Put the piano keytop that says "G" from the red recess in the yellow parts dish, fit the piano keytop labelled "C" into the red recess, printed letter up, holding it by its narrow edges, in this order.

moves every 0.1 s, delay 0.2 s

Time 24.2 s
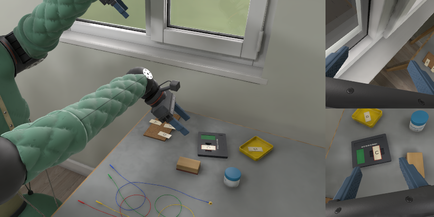C533 R524644447571570493490500400070e430585340 L464591577566575508514498401110e465521458

hold
hold
hold
hold
hold
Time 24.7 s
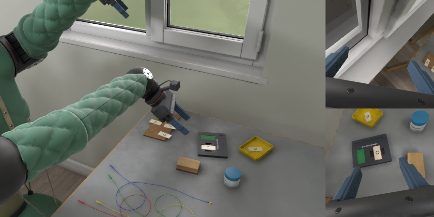C533 R524644447571570493490500400070e430585340 L464591577566575508514498401110e465521458

hold
hold
hold
hold
hold
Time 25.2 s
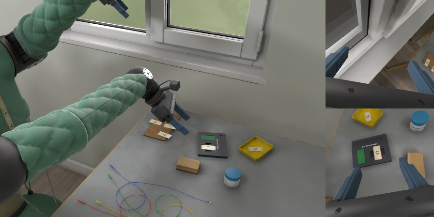C533 R524644447571570493490500400070e430585340 L464591577566575508514498401110e465521458

done
